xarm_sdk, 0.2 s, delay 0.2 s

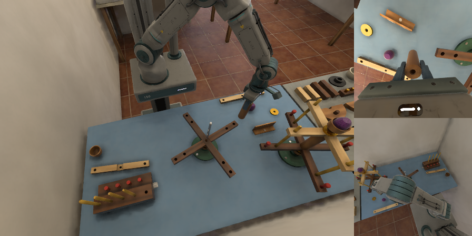R 382 418 153, 1 1 -100, 50 -87 0, 37. Base. Camera 767 -11 799, -53 9 -84, 24 97 -5
arm.set_servo_cartesian([382.1, 417.9, 152.7, -179.9, -0.9, 29.9])
arm.set_gripper_position(286)
base.move(0.0, 0.0, 0.0)

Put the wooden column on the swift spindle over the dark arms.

arm.set_servo_cartesian([417.2, 365.4, 231.1, -180.0, -0.8, 29.8])
arm.set_gripper_position(209)
